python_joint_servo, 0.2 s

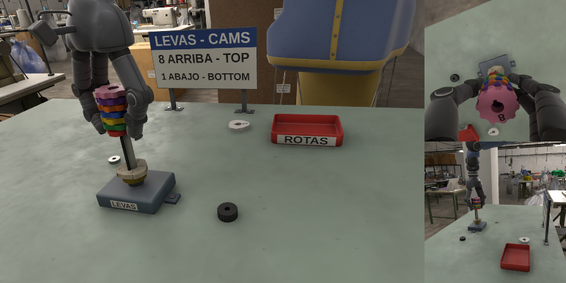R joints 116 17 -120 81 -72 27 -114, 890 -75 146, 0 0 -100, -7 -100 0, 44, tips 0 -32 176, 15 34 178, -15 34 178. Torso joints 623. Camera 1140 293 315, -70 -54 -46, -58 81 -8
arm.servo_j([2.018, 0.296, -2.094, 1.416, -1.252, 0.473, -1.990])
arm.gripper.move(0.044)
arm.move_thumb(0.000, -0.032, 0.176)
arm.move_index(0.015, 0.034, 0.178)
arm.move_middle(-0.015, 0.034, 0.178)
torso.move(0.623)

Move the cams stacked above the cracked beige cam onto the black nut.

arm.servo_j([2.038, 0.291, -2.090, 1.405, -1.272, 0.496, -2.003])
arm.gripper.move(0.029)
arm.move_thumb(0.000, -0.023, 0.174)
arm.move_index(0.015, 0.027, 0.176)
arm.move_middle(-0.015, 0.025, 0.176)
